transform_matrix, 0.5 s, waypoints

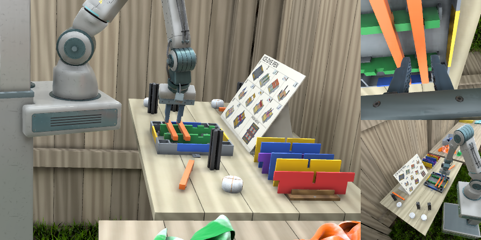R 328 -180 86, 13 34 -93, -93 37 0, 28. Base. Camera -481 -1554 544, 50 82 -28, 86 -50 8
matrix: -0.344 -0.929 0.134 0.328 -0.864 0.369 0.341 -0.180 -0.367 0.001 -0.930 0.086; gripper: 0.028
base: 0.000 0.000 0.000

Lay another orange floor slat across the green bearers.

matrix: -0.535 -0.842 0.069 0.290 -0.834 0.540 0.117 -0.328 -0.135 0.005 -0.991 0.094; gripper: 0.040
